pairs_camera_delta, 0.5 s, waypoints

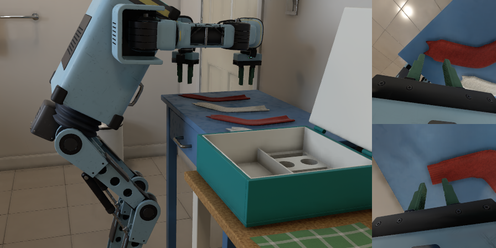R 253 -177 1854, -3 96 28, -94 7 -34, 34. L -5 -188 1885, -2 96 27, 81 18 -56, 40. Base. Camera 559, 1 -96 -28

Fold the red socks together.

R: position x=-1 y=+61 z=+16 rotation rx=+0.1 ry=+0.0 rz=-0.1 | L: position x=-6 y=+59 z=+20 rotation rx=-0.1 ry=+0.1 rz=+0.0 | base forward=+0 left=+0 turn_left=+0.0
